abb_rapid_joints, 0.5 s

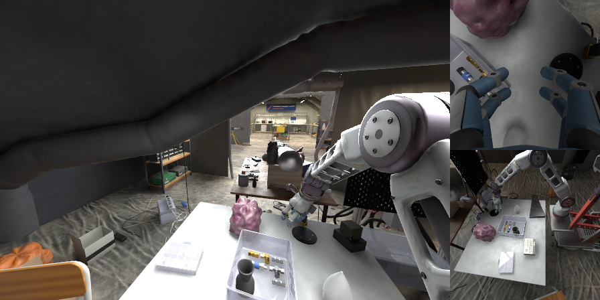R joints 0 35 91 22 39 32, 987 62 890, 28 23 -93, 68 -73 3, 48, tips 19 -32 147, 18 32 147, -18 32 147, -18 -32 147. Torso joints 310. Base. Camera 332 212 1336, 95 23 -21, 24 -97 0
MoveAbsJ [-0.4,35.3,90.9,21.6,38.8,31.8], vmax, fine, tool0;
g_MoveTo 47.8;
Set_thumb [18.6,-31.9,146.8];
Set_index [18.4,31.9,146.9];
Set_middle [-18.4,31.6,146.7];
Set_ring [-18.4,-31.6,146.7];
Set_torso [309.6];
Set_base [0.0,0.0,0.0];

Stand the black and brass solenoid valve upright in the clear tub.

MoveAbsJ [5.2,48.0,71.7,20.1,40.6,41.2], vmax, fine, tool0;
g_MoveTo 47.4;
Set_thumb [18.6,-31.9,146.9];
Set_index [18.4,31.2,146.2];
Set_middle [-18.4,32.1,146.8];
Set_ring [-18.4,-32.1,146.8];
Set_base [-0.1,0.0,0.0];
